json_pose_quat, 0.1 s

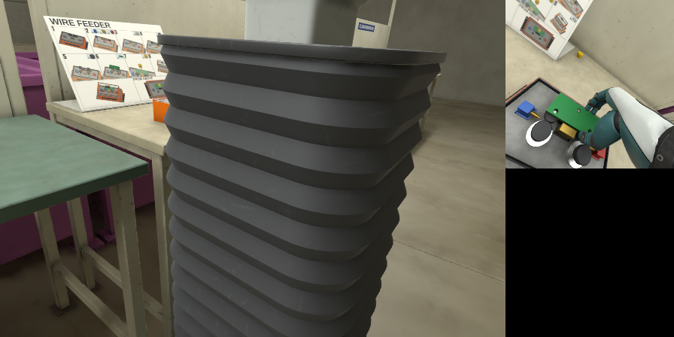R 505 -614 964, 0 5 -100, 100 4 0, 41, tips 15 18 124, 23 74 126, 6 73 125, -10 43 56, -22 42 51. Base. Camera -278 434 1089, 55 -74 -38, -79 -61 6
{"arm": {"position": [0.505, -0.614, 0.964], "rotation": [0.017, -0.693, -0.721, -0.018], "gripper": 0.041, "thumb": [0.015, 0.018, 0.124], "index": [0.023, 0.074, 0.126], "middle": [0.006, 0.073, 0.125], "ring": [-0.010, 0.043, 0.056], "little": [-0.022, 0.042, 0.051]}, "base": [0.000, 0.000, 0.000]}

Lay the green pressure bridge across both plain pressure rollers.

{"arm": {"position": [0.505, -0.614, 0.958], "gripper": 0.026, "thumb": [0.017, 0.048, 0.117], "index": [0.022, 0.058, 0.121], "middle": [0.006, 0.059, 0.121]}}
